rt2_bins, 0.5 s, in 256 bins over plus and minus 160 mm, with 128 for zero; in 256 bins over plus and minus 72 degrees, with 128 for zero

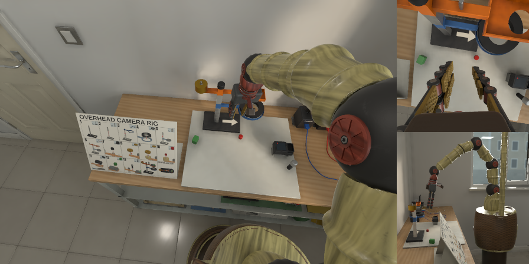R 552 243 1075, 16 7 -98, 45 -89 1, 38. Camera 39 218 1730, 48 19 -86, 36 -93 0

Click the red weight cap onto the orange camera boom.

0 140 94 32 133 121 125 182
